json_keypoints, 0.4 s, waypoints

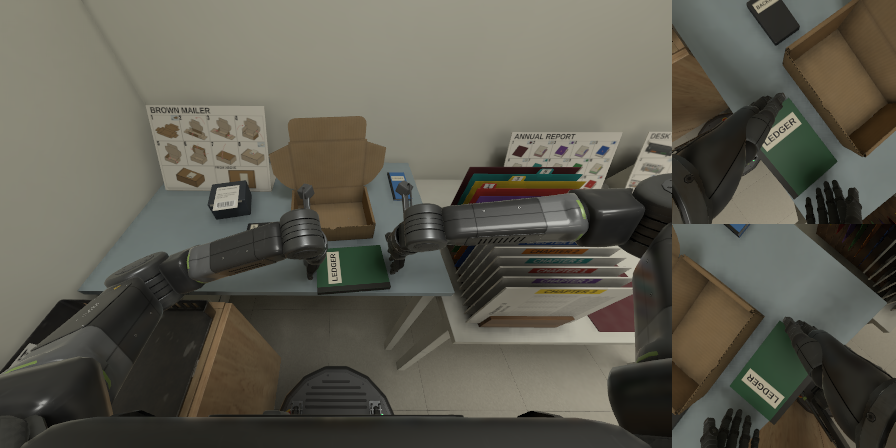R 406 -79 88, 16 75 -64, 31 -66 -69, 30, tips 56 104 74, 26 144 97, 4 153 102, -18 145 97, -39 119 90. L 399 -6 94, 29 -71 -64, -19 -70 69, 29, tips 56 -104 75, 26 -143 97, 4 -153 102, -17 -144 99, -40 -123 85. Base. Head 0 49. Camera 72 -1 586, 66 0 -75, 0 -100 0
{"right": {"points": [386.7, -168.7, 164.7, 398.8, -62.5, 104.8, 414.0, -95.2, 70.5], "thumb": [55.6, 103.7, 74.5], "index": [26.5, 143.6, 97.1], "middle": [4.4, 153.4, 102.0], "ring": [-17.7, 144.9, 97.4], "little": [-39.3, 119.1, 89.8]}, "left": {"points": [364.3, 79.1, 171.6, 394.5, -23.2, 111.4, 403.9, 11.3, 77.6], "thumb": [55.8, -103.7, 74.7], "index": [26.4, -143.0, 97.1], "middle": [4.4, -152.9, 102.2], "ring": [-17.2, -144.0, 99.0], "little": [-39.7, -122.8, 85.3]}, "base": [0.0, 0.0, 0.000], "head": [0.001, 0.851]}

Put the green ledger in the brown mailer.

{"right": {"points": [384.4, -155.6, 152.7, 396.8, -49.4, 92.8, 412.0, -82.2, 58.6], "thumb": [55.2, 103.8, 74.8], "index": [26.4, 143.7, 96.9], "middle": [4.3, 153.4, 101.9], "ring": [-17.4, 144.2, 97.9], "little": [-39.4, 121.2, 87.2]}, "left": {"points": [365.3, 61.8, 151.7, 395.7, -40.6, 91.7, 405.2, -5.9, 57.7], "thumb": [56.1, -103.9, 74.7], "index": [26.5, -143.0, 97.0], "middle": [4.7, -152.1, 102.5], "ring": [-17.6, -145.4, 97.1], "little": [-39.9, -122.5, 85.8]}}
